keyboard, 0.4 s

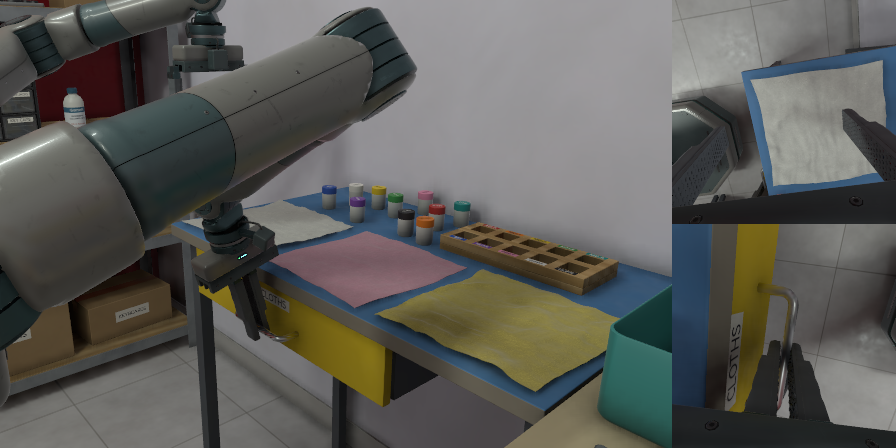R -126 472 898, 20 97 17, -72 26 -64, 10. L -243 187 1177, 0 100 0, 76 0 65, 128. Base. Camera 1155, 0 30 95, 100 -1 0

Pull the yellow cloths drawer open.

R> a24 s21 x10
